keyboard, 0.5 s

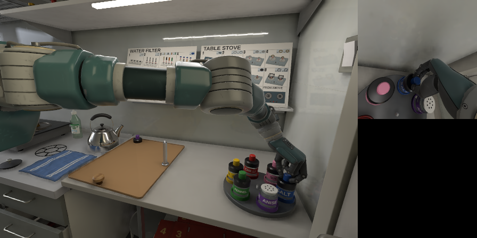R 367 341 514, 1 100 1, 73 0 -69, 16, tips 15 31 124, 23 62 125, 6 61 124, -10 42 56, -22 42 51. Base. Camera 1303, 0 27 96, 100 0 0

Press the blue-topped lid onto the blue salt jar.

> d2 r15 w1 z4 thumb -2 -23 7 index 2 12 3 middle 0 11 4
